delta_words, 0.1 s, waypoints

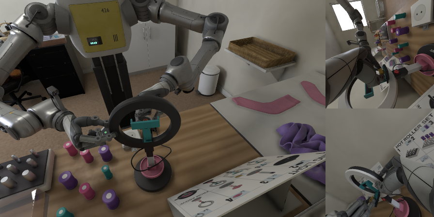R -151 340 302, 98 10 18, 18 0 -98, 3, tips 17 41 132, 17 72 134, 7 49 68, -11 47 60. L -61 384 354, -3 44 -90, 100 0 -4, 6, tips 16 -37 132, 16 -71 135, 7 -48 68, -11 -46 60. Base. Camera 1405, -2 66 75, 100 3 0

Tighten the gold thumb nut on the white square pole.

R right 1 up 1 ccw 1 close 3t497540476i510444465m500499501r500500500 L left 3 away 1 cw 8 tipleft 1 close 6t504456475i512555465m500500500r500500500 B500500500
